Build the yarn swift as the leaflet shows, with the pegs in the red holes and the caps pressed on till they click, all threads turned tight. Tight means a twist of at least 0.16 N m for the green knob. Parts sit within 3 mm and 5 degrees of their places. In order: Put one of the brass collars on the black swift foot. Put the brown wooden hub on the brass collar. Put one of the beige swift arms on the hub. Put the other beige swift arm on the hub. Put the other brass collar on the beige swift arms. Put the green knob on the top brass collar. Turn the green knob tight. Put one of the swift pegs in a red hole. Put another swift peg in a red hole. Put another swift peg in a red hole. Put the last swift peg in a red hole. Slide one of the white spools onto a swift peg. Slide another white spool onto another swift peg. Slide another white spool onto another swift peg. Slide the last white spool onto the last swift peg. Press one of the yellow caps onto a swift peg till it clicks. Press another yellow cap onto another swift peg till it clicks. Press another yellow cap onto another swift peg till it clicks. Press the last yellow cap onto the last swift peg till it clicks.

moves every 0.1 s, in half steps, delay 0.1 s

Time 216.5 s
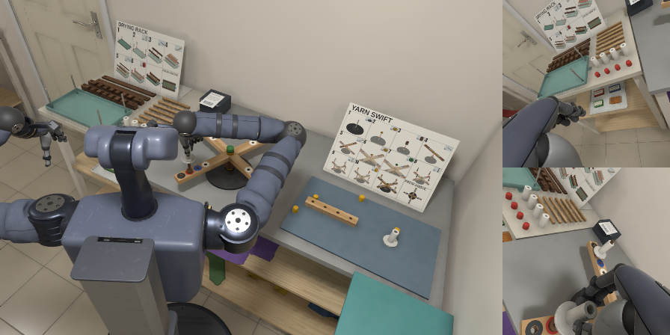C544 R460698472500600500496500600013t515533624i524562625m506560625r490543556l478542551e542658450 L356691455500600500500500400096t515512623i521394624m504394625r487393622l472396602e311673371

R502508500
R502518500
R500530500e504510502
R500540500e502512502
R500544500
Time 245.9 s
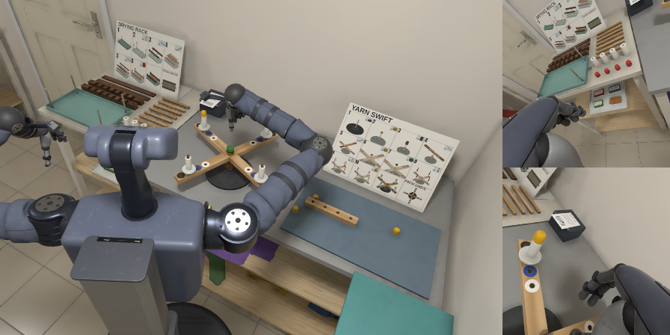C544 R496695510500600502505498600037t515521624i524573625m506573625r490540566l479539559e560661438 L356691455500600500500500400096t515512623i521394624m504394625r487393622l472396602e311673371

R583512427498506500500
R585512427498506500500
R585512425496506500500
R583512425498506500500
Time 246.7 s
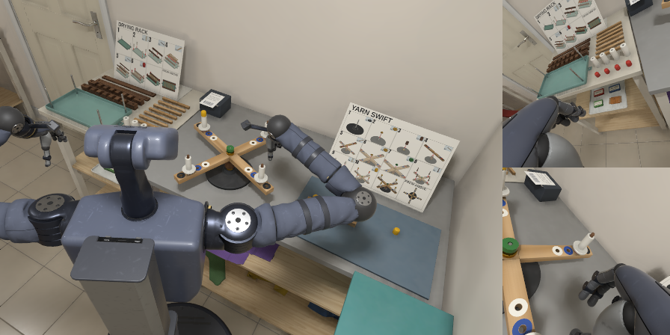C544 R534700476500600501515499599037t515521624i524573625m506573625r490540566l479539559e585671399 L356691455500600500500500400096t515512623i521394624m504394625r487393622l472396602e311673371

R579528429498508500500
R575542435500508500500e498532386
R566560442500506498500e492534390
R556578452500504498500e486528405
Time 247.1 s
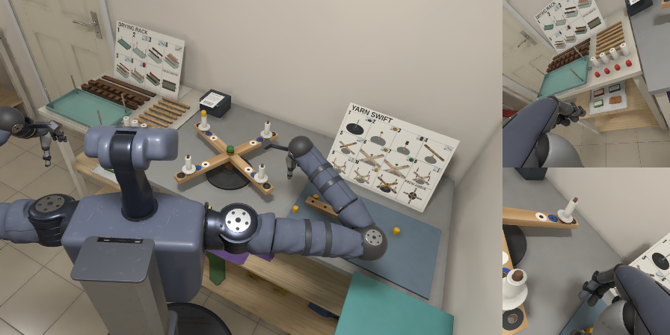C544 R551707461500600501521499598037t515521624i524573625m506573625r490540566l479539559e588678373 L356691455500600500500500400096t515512623i521394624m504394625r487393622l472396602e311673371

R541592464e483518425
R527596475
R515588487
R506570494
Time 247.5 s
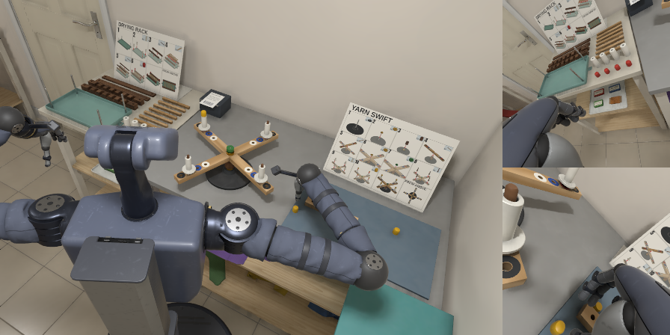C544 R559727454500600501522499598037t515521624i524573625m506573625r490540566l479539559e585682356 L356691455500600500500500400096t515512623i521394624m504394625r487393622l472396602e311673371

R502546498
R502524500
R500510498
hold
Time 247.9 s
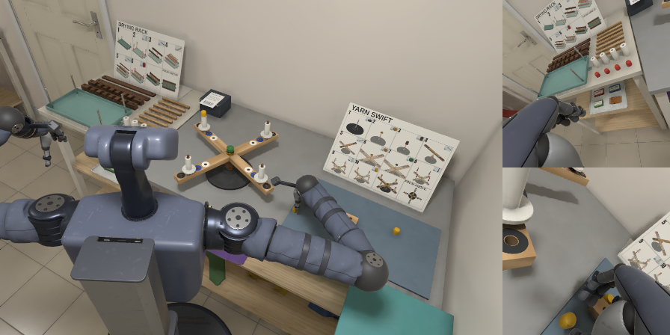C544 R560736454501600501522499598037t515521624i524573625m506573625r490540566l479539559e585681355 L356691455500600500500500400096t515512623i521394624m504394625r487393622l472396602e311673371

R500500500
hold
R500502500
R498510500498500502500
R498520502
R500530502
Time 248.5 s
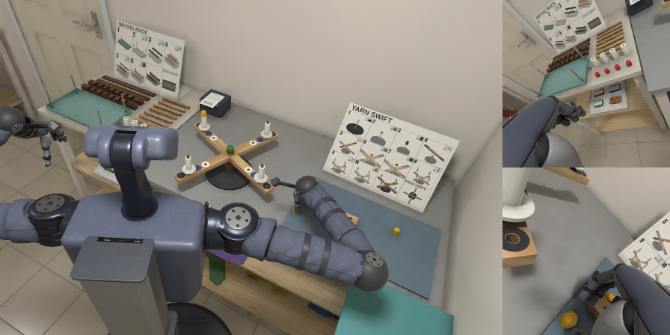C544 R560737454500600500522500598037t515521624i524573625m506573625r490540566l479539559e585681355 L356691455500600500500500400096t515512623i521394624m504394625r487393622l472396602e311673371

R500532502t500504500i500496500m501495500
R500528500e500506508
R500518500t500504500i500496500m500495500
R500508500500500500500t500503500i500496500m500495500
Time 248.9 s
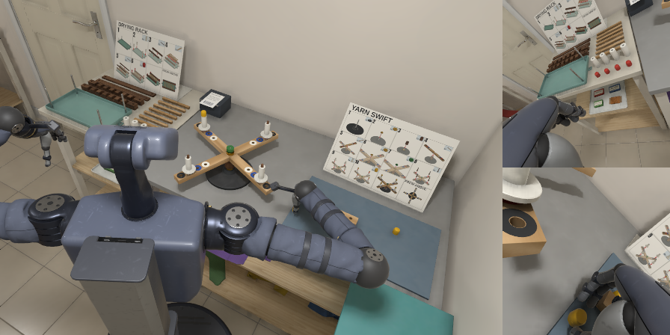C544 R559743454500600500522500598031t515524624i524570625m507569625r490540566l479539559e585681357 L356691455500600500500500400096t515512623i521394624m504394625r487393622l472396602e311673371

Rt500503500i500496500m500495500
Rt500503500i500496500m500495500
R500500500t500503500i500496500m500495500
Rt500503500i500496500m500495500
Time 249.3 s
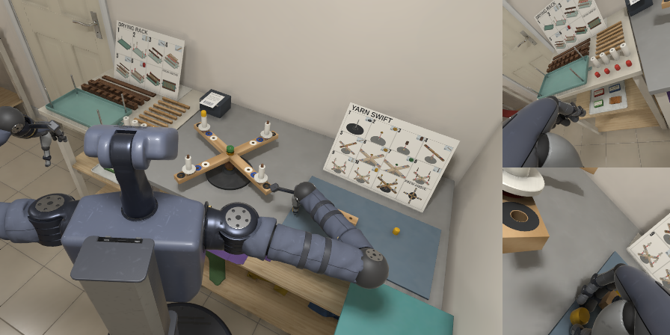C544 R559744454500600500522500598022t515527624i524565625m506563625r490540566l479539559e585681357 L356691455500600500500500400096t515512623i521394624m504394625r487393622l472396602e311672371

Rt500504500i500496500m500495500
Rt500499500i500496500m500500499
Ri500496500m500501499
Ri499495500
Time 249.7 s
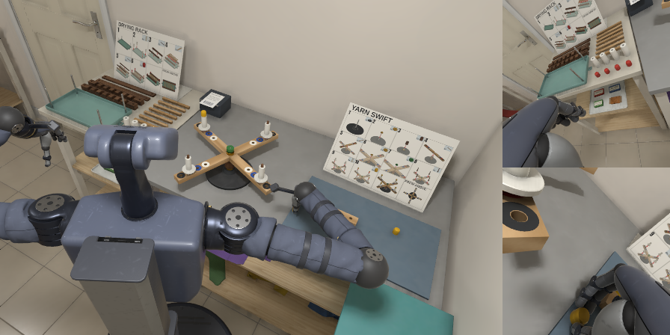C544 R560744454500600500522500598017t515528624i524561625m507560626r490540566l479539559e585681357 L356691455500600500500500400096t515512623i521394624m504394625r487393622l472396602e311672371

Rt500504500i499500500m500499500
Rt501510498i499498499m500496499r500500498l500500499
Rt501512498m499495499r500500497l500500497
R500502500i499496498m499495498l501500497
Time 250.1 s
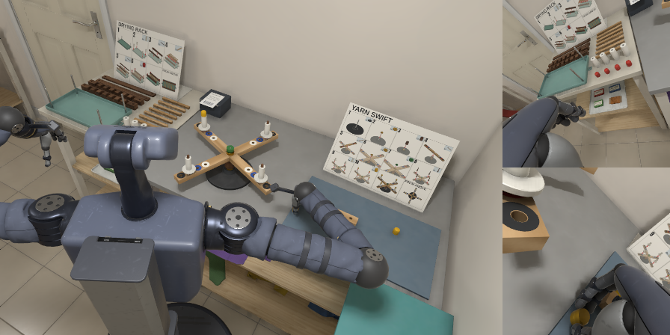C544 R559744454500600500522500598017t515528624i524560625m507561625r490540566l479539559e585681357 L356691455500600500500500400096t515512623i521394624m504394625r487393622l472396602e311672371

Rt501511497i499494498m499494498r500500497
Rt501513496i499493498m500493497r500500497l501501497
Rm500494497
Rr500500497l500500498
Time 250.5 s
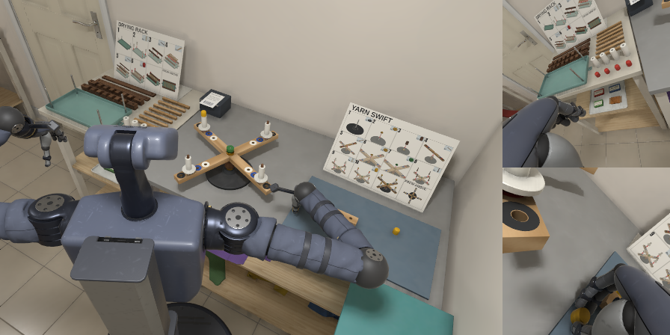C544 R559744454500600500522500598015t515530624i524559625m506560625r490540562l479539556e585681357 L356691455500600500500500400096t515512623i521394624m504394625r487393622l472396602e311672371

R500494500l500500498
R500482500r500501497l500500498
R498462500
R496436502
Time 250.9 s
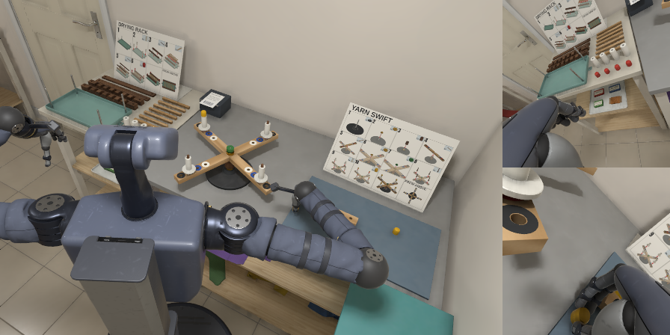C544 R559744454500600500522500598014t515530624i524559625m506560625r490540559l479540553e585681357 L356691455500600500500500400096t515512623i521394624m504394625r487393622l472396602e311673371

R494416504r499501499l500501499
R486404507t501513496r499501499e503504518
R475402515t501515495i498492497m500493497e509504538
R463406523498500502500t501517495i498491497m500492497r500501499l500501499e514494561
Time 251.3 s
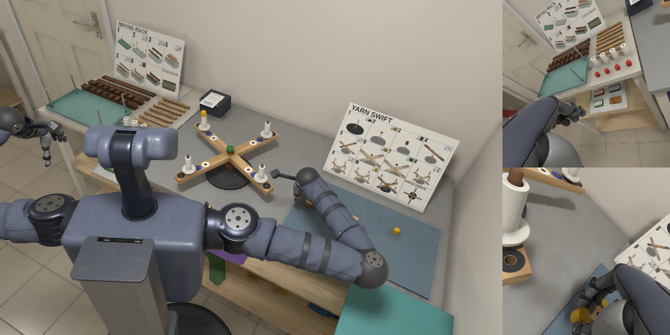C544 R558726455500600500522500598014t515530624i524559625m506560625r490542557l479541552e585681357 L356691455500600500500500400096t515512623i521394624m504394625r487393622l472396602e311673371

R449414530t501518494m500491496
R435424534r500501499
R427432535498500500500t501516495m499492497
R421436531498500502500t501517495
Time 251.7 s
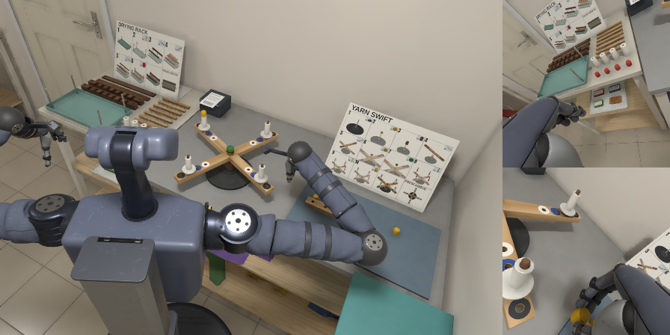C544 R547707461499600499522501598014t515530624i523559625m506560625r490543556l478542551e588678373 L356691455500600500500500400096t515512623i521394624m504394625r487393622l472396602e311673371

R423438525t502518494i499491496m499491496
R431448519m500491496
R443464514498500502500t502516495i499492497m500492496e484464565
R462486507t501514496i498493498m500493497
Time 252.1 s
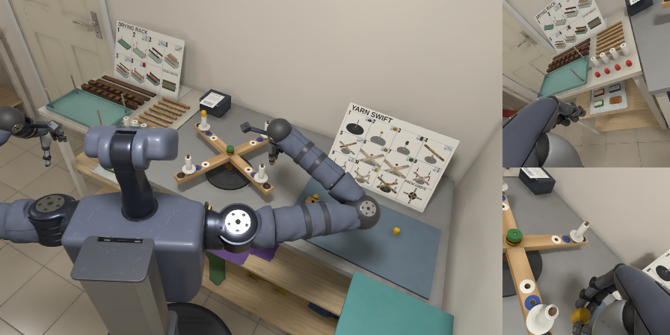C544 R531694466498600499522502597014t514530624i524559625m506560625r490543556l478542551e586671395 L356691455500600500500500400096t515512623i521394624m504394625r487393622l472396602e311673371

R480500503t501512497i498494499m500494498
R492504502i499494498
hold
hold
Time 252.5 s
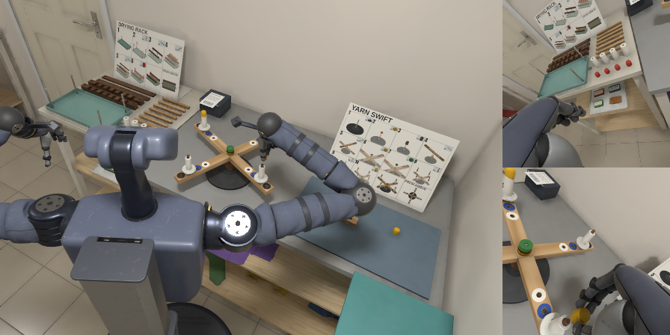C544 R525692467498600498522503597014t514530624i524559625m506560625r490543556l478542551e585668400 L356691455500600500500500400096t515512623i521394624m504394625r487393622l472396602e311673371

R498512498504500498500
R496522494506500496500
R496524494
R498518498502500500500
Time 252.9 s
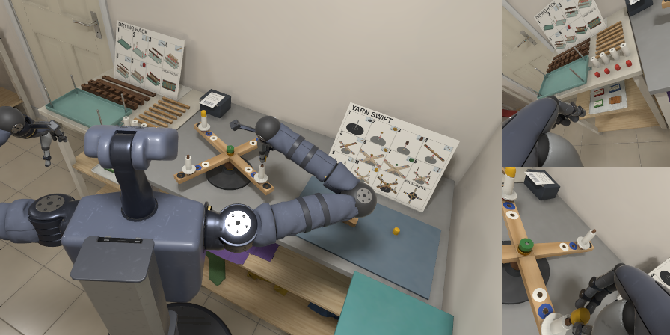C544 R525695467499600500522500597014t514530624i524559625m506560625r490543556l478542551e585668399 L356691455500600500500500400096t515512623i521394624m504394625r487393622l472396602e311673371

R500514500
R502512500
R502510502
R504510502
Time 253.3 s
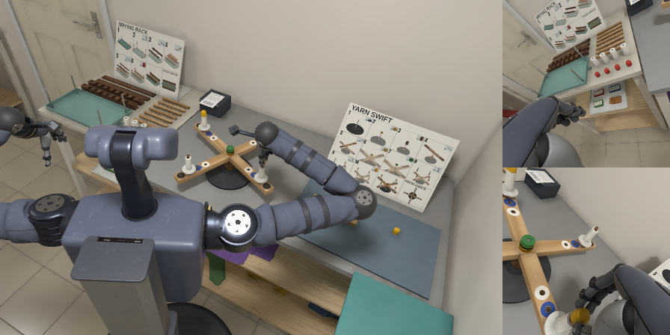C544 R525698467499600501522500597014t514530624i524559625m506560625r490543556l478542551e585670398 L356691455500600500500500400096t515512623i521394624m504394625r487393622l472396602e311673371

R502512500
R500514498
R502512496502500500500
R504510496504500502500
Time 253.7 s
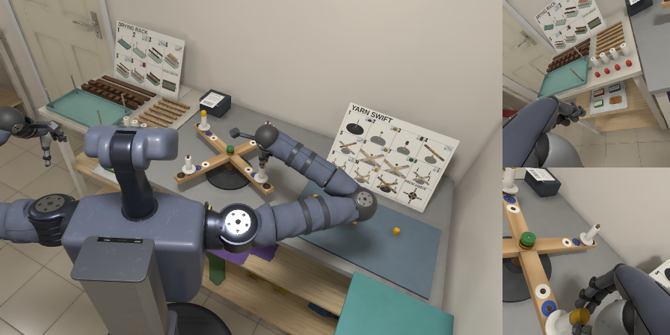C544 R525701467499600501522499597014t514530624i524559625m506560625r490543556l478542551e586671398 L356691455500600500500500400096t515512623i521394624m504394625r487393622l472396602e311673371

hold
hold
hold
hold
hold
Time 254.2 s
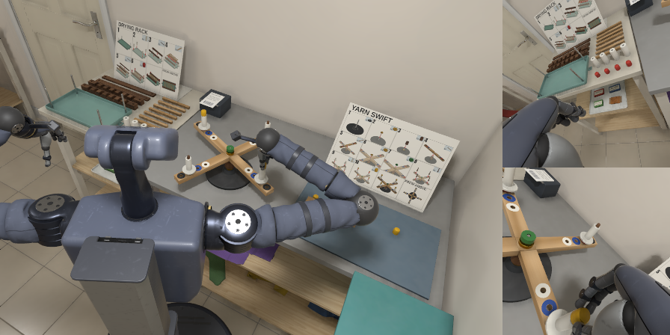C544 R525702467498600502522498597014t514530624i524559625m506560625r490543556l478542551e586671396 L356691455500600500500500400096t515512623i521394624m504394625r487393622l472396602e311673371

R500502498502500502500t503519494i498491497m500491495
R502508496t503520493m500490495
R504510496504500502500t503522493i498489496m499489495
R504512496504500504500
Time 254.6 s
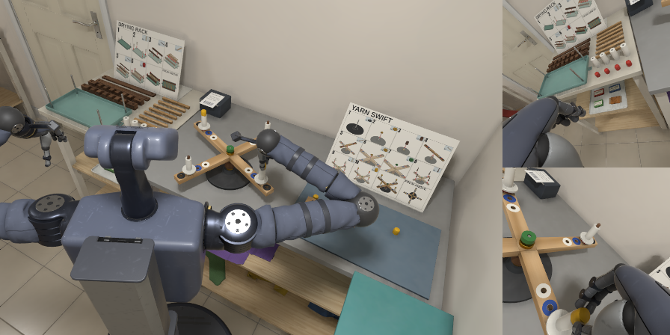C544 R525703466497600503522497597014t515530624i524559625m507559625r490543556l478542551e586672394 L356691455500600500500500400096t515512623i521394624m504394625r487393622l472396602e311673371

R504512494504500504500
R504512494504500504500t503523492i497489496m500488495
R504514496504500502500t503525490i497487495m500487494
R502516498t504528489i497485494m500486493
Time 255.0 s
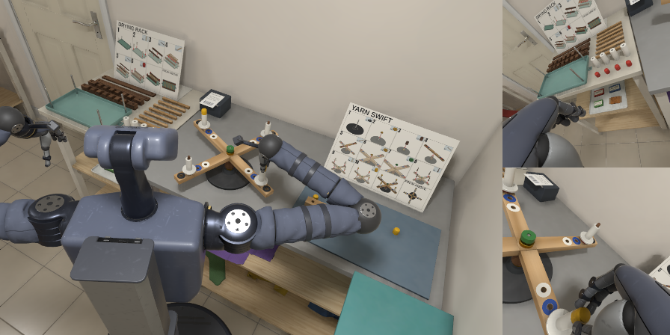C544 R526704465494600507522495597013t515531624i524558625m506559625r490543556l478542551e587674390 L356691455500600500500500400096t515512623i521394624m504394625r487393622l472396602e311673371

R502518500t504529488m499485493
R500520500i496485494
R500522500
R500524502
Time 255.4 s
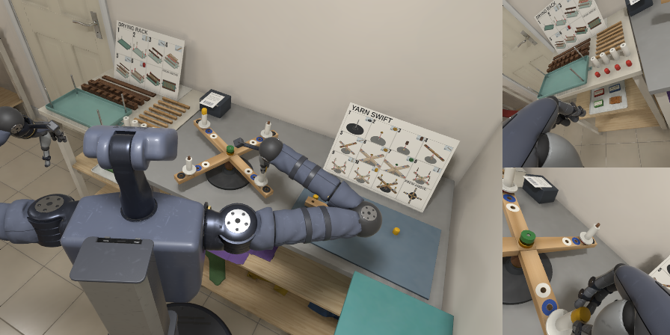C544 R526705465494599509522493597012t515531624i525558625m505559625r490543556l478542551e587674389 L356691455500600500500500400096t515512623i521394624m504394625r487393622l472396602e311673371

R502524502
R502502502498500500500
hold
hold
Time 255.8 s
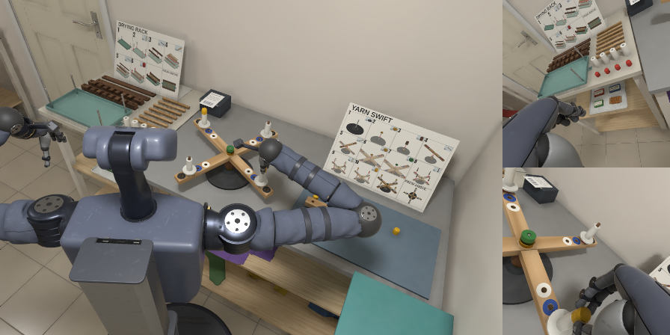C544 R526706465494599509522492597012t515531624i524558625m505559624r490543556l478542551e587674389 L356691454500600500500500400096t515512623i521394624m504394625r487393622l472396602e311673371

R502508498
hold
hold
R498502504492500500500
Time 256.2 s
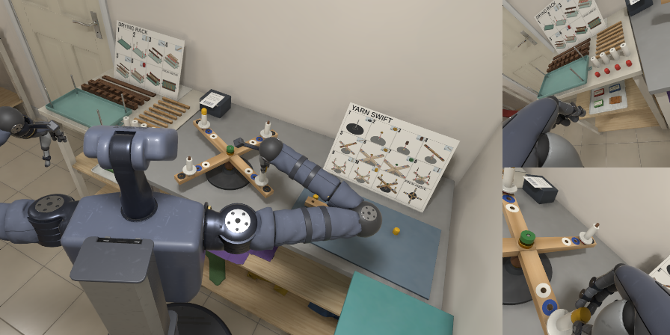C544 R526705465494599509522493597012t515531624i524558625m505559625r490543556l478542551e587674389 L356691455500600500500500400096t515512623i521394624m504394625r487393622l472396602e311673371

R496494506488500498500t502523492i498489496m500489495
R494490508490500496500t501508498i499496499m500496499
R494486508492500496500t500499500i500501500m500501500
R494486508494500496500t500498500i500502500m500502500
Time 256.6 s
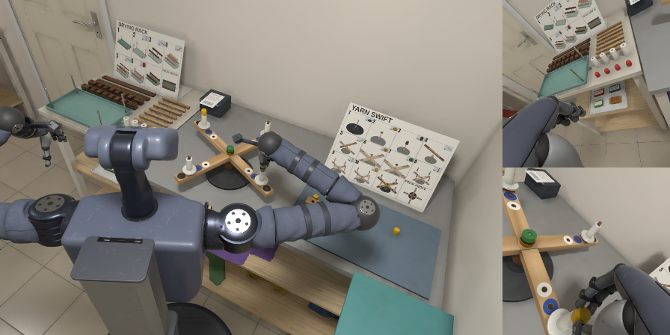C544 R526704466495600504522497597013t515531624i524559625m505559625r490543556l478542551e587673393 L356691455500600500500500400096t515512623i521394624m504394625r487393622l472396602e311673371

R496490506496500496500t500498500i500503500m500503500
Rt500497500i500504500m500504500
Rt500492500i500510500m501511500r500498504l500499504
Rt500494500i500509500m501509500r500499504l500499503
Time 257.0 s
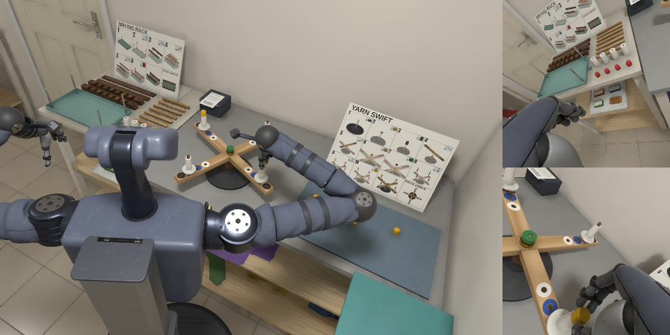C544 R525702467498600500522500597020t515527624i524562625m505563625r490543556l478542551e586671398 L356691455500600500500500400096t515512623i521394624m504394625r487393622l472396602e311673371

Rr500498507l501498505
Rm501502500l500500503
R500498500498500500500r500500504l500500503
R506490498r500500502l500500503
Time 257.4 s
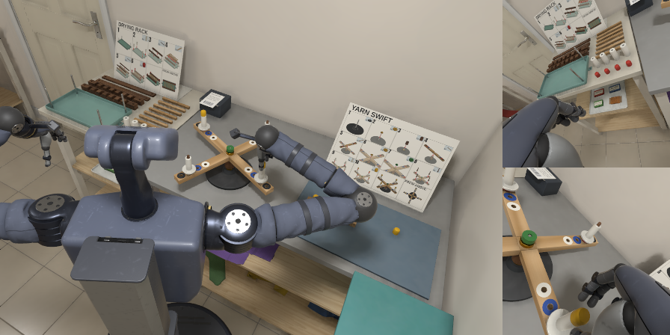C544 R525702467498600500522500597035t514522624i524571625m506572625r490540563l478540556e586671398 L356691455500600500500500400096t515512623i521394624m504394625r487393622l472396602e311673371

R518484495t501499500i500502500m500501500r500500502l500500502
R543490488500502500500
R569498483500504500500m500501500r500500501l501500501
R587508477500512500500
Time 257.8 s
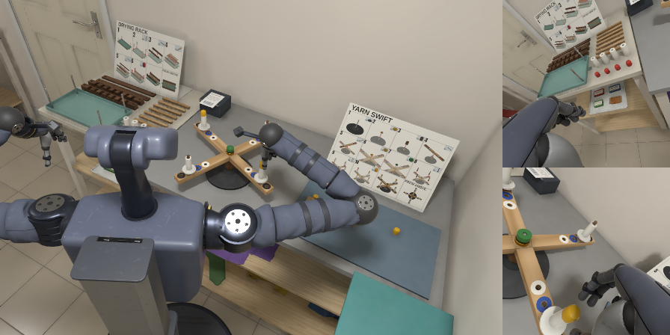C544 R529700466499600499523501597037t515521624i524573625m506573625r490540565l478540558e587672394 L356691455500600500500500400096t515512623i521394624m504394625r487393622l472396602e311673371

R597516474500518500500
R599520474500520498500l500499501
R599522474500518498500
R599526474500516498500e491526424
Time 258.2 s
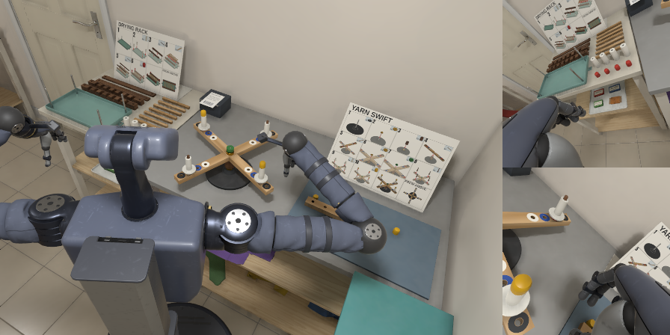C544 R547702461498600499532501595037t515521624i524573625m506573625r490540566l479540559e588677375 L356691455500600500500500400096t515512623i521394624m504394625r487393622l472396602e311673371

R599526474500516498500
R597526474500516500500
R597528474500514500500
R597528474500514498500e486516451
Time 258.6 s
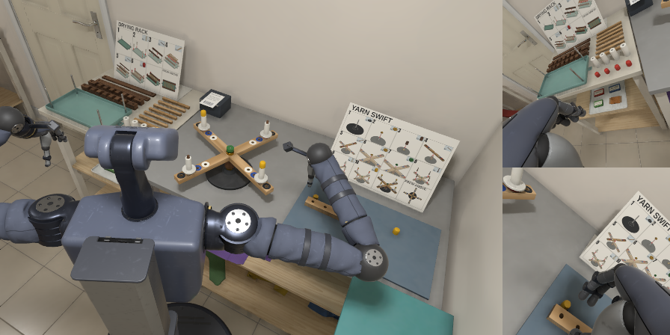C544 R568707456499600499543501590037t515521624i524573625m506573625r490540566l479539560e586682360 L356691455500600500500500400096t515512623i521394624m504394625r487393622l472396602e311673371

R599526474500516498500
R599526476500516500500
R597526476500514498500
R597526474500514498500e491510478
